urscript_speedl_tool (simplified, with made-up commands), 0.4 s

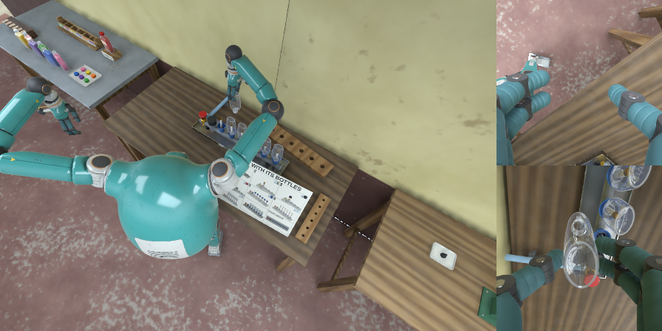R -44 904 907, 0 100 0, -39 0 -92, 27, tips 0 -22 146, 12 22 147, -12 23 146. L -767 905 697, 0 100 0, -21 0 98, 56, tips 0 37 145, 12 -36 147, -12 -36 147. Base. Camera 1219, 2 88 48, 100 -3 0

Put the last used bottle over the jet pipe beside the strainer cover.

right: speedl(in_tool([-0.143, 0.112, -0.002, -0.01, 0.00, 0.44]), a=5)
right: rq_move(230)
right: set_thumb([0.000, 0.000, 0.000])
right: set_index([0.000, 0.000, 0.000])
right: set_middle([0.000, 0.000, 0.000])
left: speedl(in_tool([0.000, 0.000, 0.000, 0.00, 0.00, 0.00]), a=5)
left: rq_move(141)
left: set_thumb([0.000, 0.000, 0.000])
left: set_index([0.000, 0.000, 0.000])
left: set_middle([0.000, 0.000, 0.000])
set_base([0.000, 0.000, 0.000])
